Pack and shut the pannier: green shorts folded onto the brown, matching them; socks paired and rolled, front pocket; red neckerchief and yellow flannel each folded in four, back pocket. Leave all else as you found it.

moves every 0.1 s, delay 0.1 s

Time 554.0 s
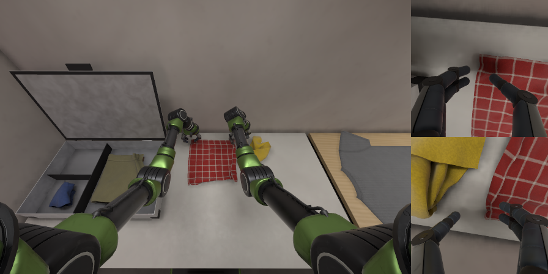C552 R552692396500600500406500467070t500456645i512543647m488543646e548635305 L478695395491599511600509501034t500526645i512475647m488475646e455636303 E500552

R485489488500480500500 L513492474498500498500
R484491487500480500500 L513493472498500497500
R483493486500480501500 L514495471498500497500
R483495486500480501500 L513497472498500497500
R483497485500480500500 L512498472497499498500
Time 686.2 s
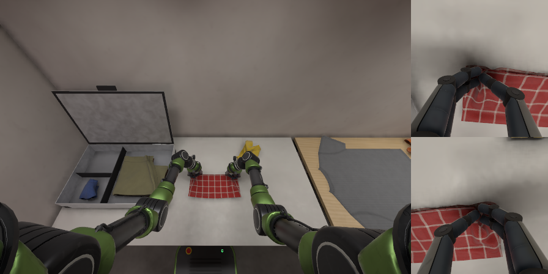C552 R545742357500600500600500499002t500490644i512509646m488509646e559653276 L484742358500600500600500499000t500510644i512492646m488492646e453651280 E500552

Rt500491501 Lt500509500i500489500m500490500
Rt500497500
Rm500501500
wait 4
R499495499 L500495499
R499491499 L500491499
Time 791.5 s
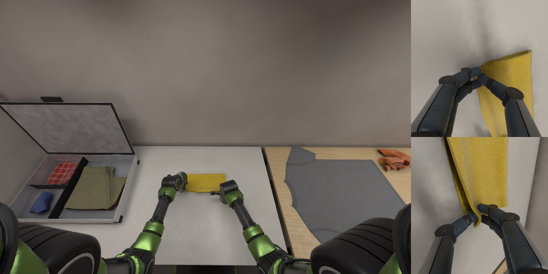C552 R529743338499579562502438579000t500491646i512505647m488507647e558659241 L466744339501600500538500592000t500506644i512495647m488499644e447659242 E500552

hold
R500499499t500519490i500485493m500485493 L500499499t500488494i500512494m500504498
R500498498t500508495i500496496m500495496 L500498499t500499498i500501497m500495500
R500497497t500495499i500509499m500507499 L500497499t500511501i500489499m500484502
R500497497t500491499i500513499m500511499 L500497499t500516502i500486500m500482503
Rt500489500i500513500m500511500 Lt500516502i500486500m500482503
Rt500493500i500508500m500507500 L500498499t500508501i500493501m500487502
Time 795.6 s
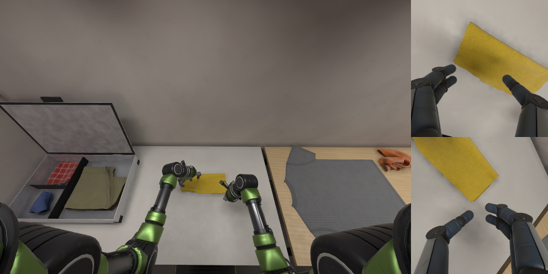C552 R536721327499591542560467573021t500481645i512519646m488518646e559658230 L479727343500600505593498538083t500551645i512450647m488451647e448659249 E500552

R520490494498514505500 L526511508498516500500
R521490493498515506500 L528514507498516500500
R522488493498515506500 L528516507498515500500
R521488494498516506500 L525518506498515500500
R520489494498516506500 L520519505498514500500
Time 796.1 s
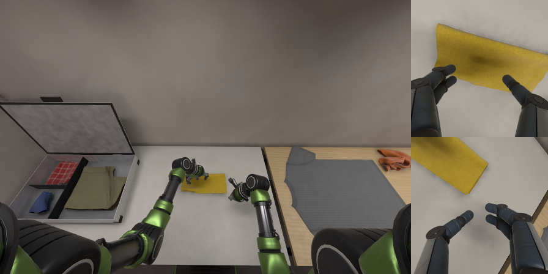C552 R546717324500592539577476559021t500481645i512519646m488518646e556657226 L491733347500600502599500513083t500551645i512450647m488451647e452656263 E500552

R518490495498516506500 L514520503499511500500
R517491495498516506500 L509519501
R514492496498515506500 L504518500
R512494496498513505500 L502516500
R508495497498510504500 L501513500
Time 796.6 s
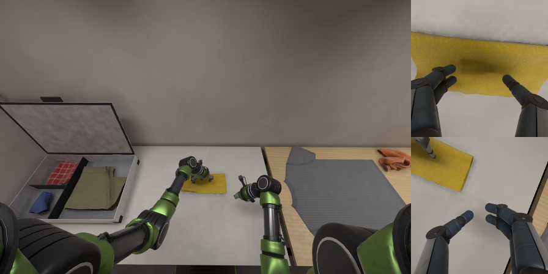C552 R553713322500593536590485541021t500481645i512519646m488518646e553657224 L496741348500600500600500502083t500551645i512450647m488451647e455654270 E500552

R506496498499508503500 L501509500
L500505499
hold
hold
hold
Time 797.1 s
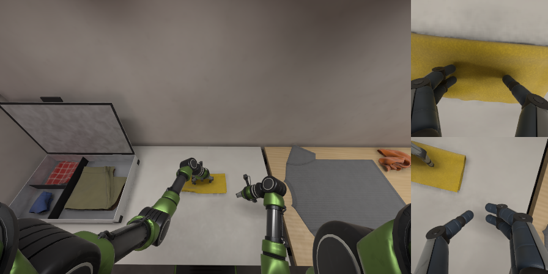C552 R555712322499594534594488533021t500481645i512519646m488518646e553657224 L496744348500600500600500502083t500551645i512450647m488451647e455654272 E500552

hold
L500502499
L500504499
L500504499499500499500
hold
hold
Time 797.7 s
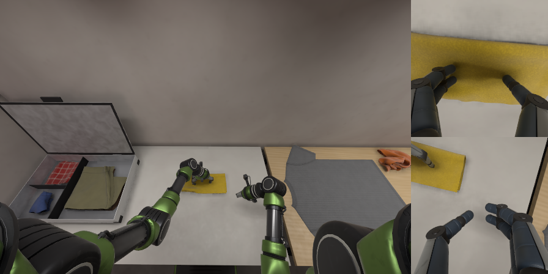C552 R555712322500594534594488533021t500481645i512519646m488518646e553657224 L496745348500600500600500502083t500551645i512450647m488451647e455654273 E500552

Lm500499500
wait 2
L499501499
L499502499
L499503499
L500503500
L500503499m500499499
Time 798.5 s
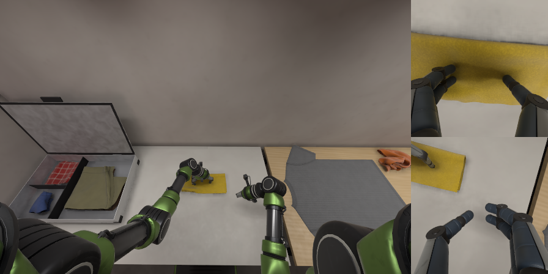C552 R555712322500594534594488533021t500481645i512519646m488518646e553657224 L496746348500600499600500502084t500551645i512450646m488450647e455653273 E500552

L500503499
hold
L499503499500500500500
hold
Lm500500501
hold
Li500501501
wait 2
Lt500495500i500505500m500505500
hold
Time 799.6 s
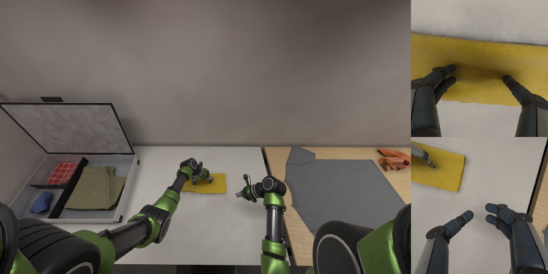C552 R555712322500594534594488533021t500481645i512519646m488518646e553657225 L496746349500600500600500502084t500551645i512450647m488450646e456653274 E500552

Lt500495500m500506500
Lt500494500i500505500m500506500
L500503498i500506500m500506500
Lt500494500m500506500
Lt500495501i500506501m500506501
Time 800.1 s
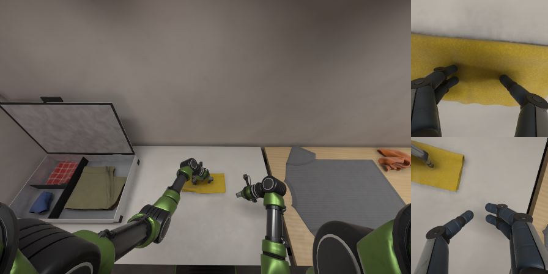C552 R555712322500594534594488533021t500481645i512519646m488518646e553657225 L496746349500600500600500502073t500545645i512454646m488455646e456653274 E500552

Lt500495501i500506501
L499504498t500495500m500505500
Lt500495500i500505500m500505500
L499504498t500495500i500505500m500505500
Lt500495500i500505500m500505500
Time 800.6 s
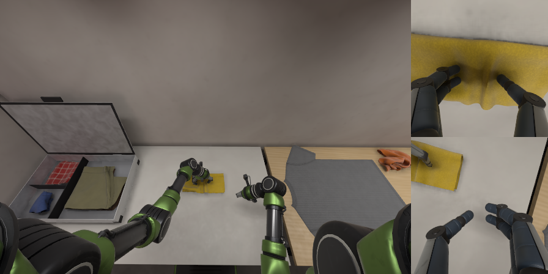C552 R555712322500594534594488533021t500481645i512519646m488518646e553657225 L496746349500600500600500502061t500538646i512459646m488461646e456653274 E500552

Lt500495500i500505500m500505500
L499503497t500495500i500505500m500505500
Lt500495500m500505501
Lt500495500i500505501
Lt500495500i500505500m500505500
L500504497t500495500i500505500m500505500
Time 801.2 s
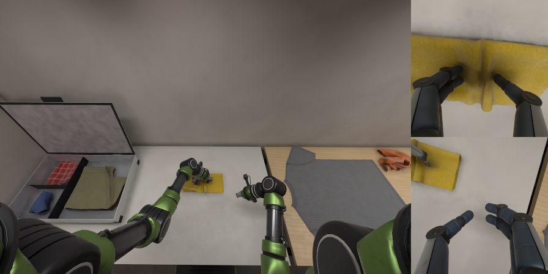C552 R555712322500594534594488533021t500481645i512519646m488518646e553657225 L496746349500600500600500502053t500533646i512463647m488464647e456653274 E500552

Lt500495500i500505500m500505500
Lt500495500i500505500m500505500
Lt500495500m500505500
L499503498t500495500i500505500m500505500
Lt500495500m500505500
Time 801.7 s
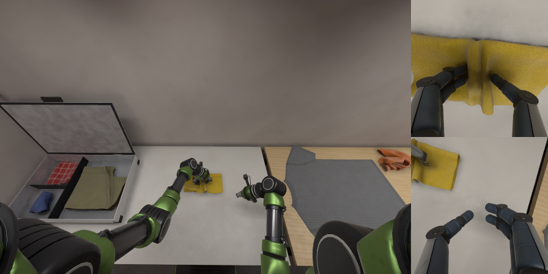C552 R555712322500594534594488533021t500481645i512519646m488518646e553657225 L496746349500600500600500502041t500527646i512468646m488469646e456653274 E500552

L499504498t500495500i500504500
Lt500495500i500504500m500505500
Lt500495500i500504500
L499503497t500495500i500504500m500504500
Lt500495500i500504501m500504501
